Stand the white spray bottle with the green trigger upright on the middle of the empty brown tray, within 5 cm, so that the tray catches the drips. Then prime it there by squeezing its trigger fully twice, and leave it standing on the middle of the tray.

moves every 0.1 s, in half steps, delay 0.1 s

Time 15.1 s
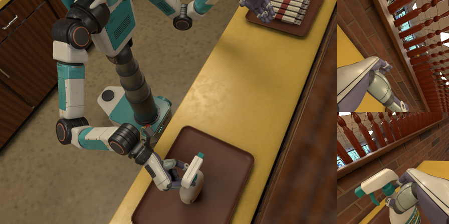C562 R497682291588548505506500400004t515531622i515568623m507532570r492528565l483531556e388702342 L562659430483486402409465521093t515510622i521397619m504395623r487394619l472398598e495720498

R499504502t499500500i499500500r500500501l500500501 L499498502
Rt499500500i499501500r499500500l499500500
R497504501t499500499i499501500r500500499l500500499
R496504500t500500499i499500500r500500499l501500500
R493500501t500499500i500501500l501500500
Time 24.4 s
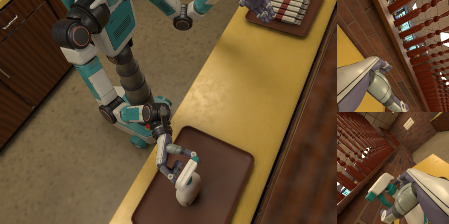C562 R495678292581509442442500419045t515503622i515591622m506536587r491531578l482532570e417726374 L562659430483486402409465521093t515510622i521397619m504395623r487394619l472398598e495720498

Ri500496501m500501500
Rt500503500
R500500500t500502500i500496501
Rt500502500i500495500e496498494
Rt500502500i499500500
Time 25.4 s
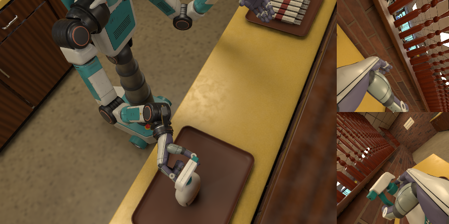C562 R496678292581509442442500419037t515511622i515589622m506537587r491531578l482532570e417725374 L562659431484486402408465521093t515510622i521397619m504395623r487394619l472398598e495720498

L498500499
hold
R500498500
hold
Rt500499500
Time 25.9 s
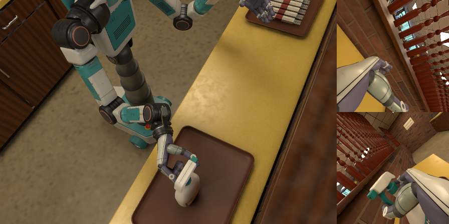C562 R496678292581509442442500419036t515512622i516590622m506537587r491531578l482532570e417726374 L562659430483486402409465521093t515510622i521397619m504395623r487394619l472398598e495720498

Rt500509499i500487501m500499498r500500498l501500499
Rt501523496i501472500m500498496r500499496l501499497
R501498503t503535490i503460495m500498496l502499496
Ri503463495m500498496r500499496l502499496
R500498504t506532489i503465493m500498496r500499496l502500496
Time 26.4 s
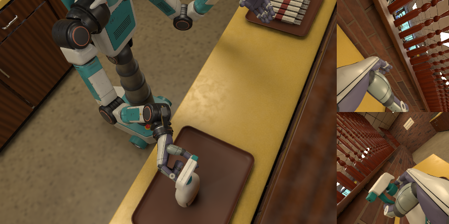C562 R496678292581509442442500419022t512520621i516579623m506535583r491531575l483531567e417725374 L562659430483486402409465521093t515510622i521397619m504395623r487394619l472398598e495720498

Rt507532489i503466493m500499496r500499496l501499496 L500498500
Rm500499496r500499496l501499496
Rt508531488m500499496r500499496l501500496
Rt504518495i502481498m500499499r500500499l500500499
R499498502t500502499i501498500m500500502r500501502l500500502
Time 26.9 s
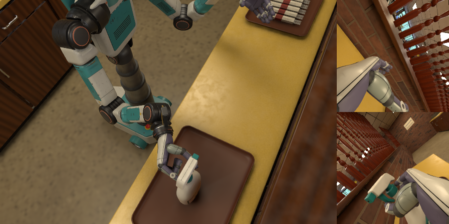C562 R496678292581509442442500419021t513520622i515579623m507533577r491529571l484530561e417726374 L562659430483486402409465521093t515510622i521397619m504395623r487394619l472398598e495720498

R501500503t499500500i500501500m500501503
Rt499501500
R500502500i500497500
Rt499505499i501497500
R500502500t498503499i501500500
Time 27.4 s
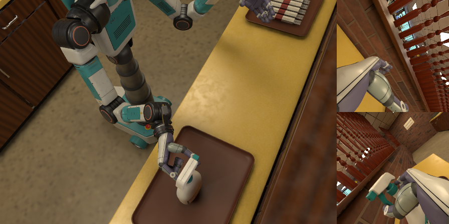C562 R496678293581508442442500419032t513511622i515585623m507533580r491530573l484530562e417726374 L562659430483486402409465521093t515510622i521397619m504395623r487394619l472398598e495720498

R499502502t500497500i501505500m500501503r500500502l499501504
R499500502t500490499i500510498m500502505r500501503
Rt501485499i500512498m500502505r500501503l500501504
R500496500t501484499i500511497m500502504r500501503l500501503
Rt501488500i500509497l499502504
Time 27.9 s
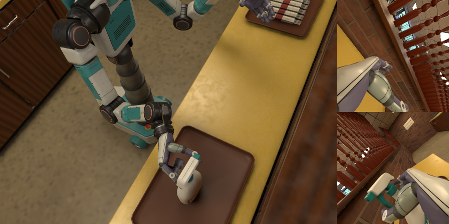C562 R496678293581509442442500419052t514499621i515596621m507535585r491531576l483531566e418726374 L562659430483486402409465521093t515510622i521397619m504395623r487394619l472398598e495720498

R494496504
R481496513l500501503
R464492525501500503500 L496498503
R452488535504500506500e466508506
R451474537508500511500m500500501e473500491
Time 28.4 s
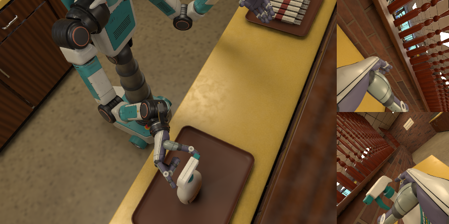C562 R491677297581510442441500419065t515490622i515603619m507536586r491531578l482532570e413727376 L562659430483486402409465521093t515510622i521397619m504395623r487394619l472398598e495720498

R453458533514498518500
R460448527517498524500
R467450522517498524500
R473458518515498520500
R475464515512498517500e527470453
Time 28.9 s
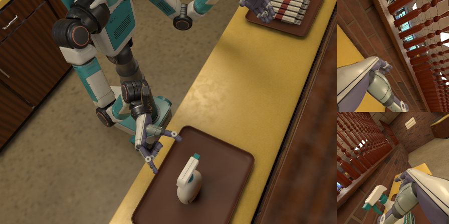C562 R480667305578532446443500418065t515490622i515603619m507536587r491531578l482532570e418722366 L562659430483486402409465521093t515510622i521397619m504395623r487394619l472398598e495720498

R481472511509498513500e518474462
R491486505e511486481
hold
hold
hold
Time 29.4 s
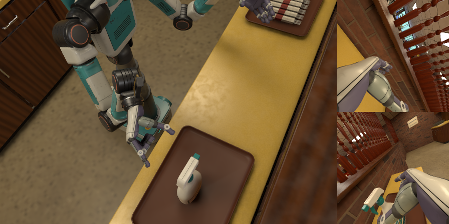C562 R477663307576540448444500417065t515490622i515603619m507536587r491531578l482532570e421718361 L562659430483486402409465521093t515510622i521397619m504395623r487394619l472398598e495720498

hold
hold
R498500499
hold
hold
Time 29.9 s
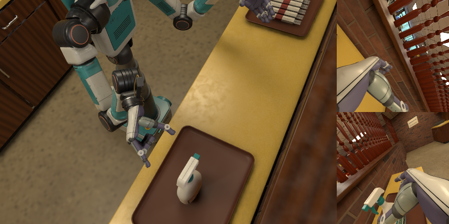C562 R477663307576540449444500417065t515490622i515603619m507536587r491531578l482532570e420718361 L562659431484486402408465520093t515510622i521397619m504395623r487394619l472398598e495720498

R501500498
hold
hold
hold
hold
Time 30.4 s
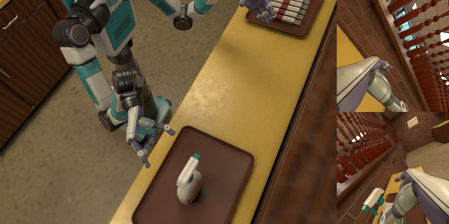C562 R477663306576540448444500417065t515490622i515603619m507536587r491531578l482532570e420718361 L562659430483486402409465521093t515510622i521397619m504395623r487394619l472398598e495720498

hold
hold
hold
hold
hold
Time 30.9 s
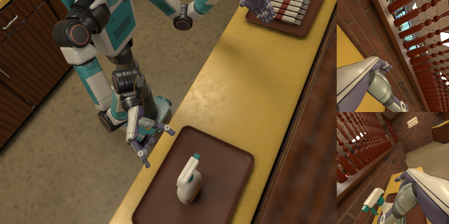C562 R477663306576540448443500418065t515490622i515603619m507536587r491531578l482532570e420718361 L562659430483486402409465521093t515510622i521397619m504395623r487394619l472398598e495720498

hold
hold
hold
hold
hold
hold
hold
hold
L497498505
hold
R502500501
R500498500
hold
hold
hold
L496498498
hold
hold
L500500500
hold
hold
R500500500
hold
hold
hold
hold
L500500500
L501500498
hold
hold
hold
hold
hold
hold
hold
hold
hold
hold
hold
hold
hold
hold
hold
hold
hold
hold
R502500501 L499500502
R504500502 L500500504
hold
hold
L500498500
hold
L498498499
hold
hold
hold
hold
R500498500
hold
hold
hold
hold
hold
hold
L497498501
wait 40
R500500500 L500500500
L501500498
hold
hold
hold
hold
hold
hold
hold
hold
hold
hold
hold
hold
hold
hold
hold
hold
hold
hold
L496498503
hold
R502500501 L501500503
R500498500 L501498503
hold
R500500500
hold
R496500500
hold
hold
R500498500
done
